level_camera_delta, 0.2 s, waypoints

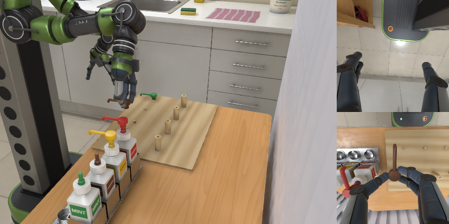R -122 446 826, 0 100 3, 24 -3 97, 17, tips 0 -16 143, 12 18 146, -12 18 146. L -311 634 1388, 0 100 0, -95 0 32, 126, tips 0 75 145, 12 -74 147, -12 -74 147. Base. Camera 1394, 1 50 86, 100 -1 0

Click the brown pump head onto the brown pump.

R491469436500500500485t500515494i500486495m500484494 L500500500 B500500500
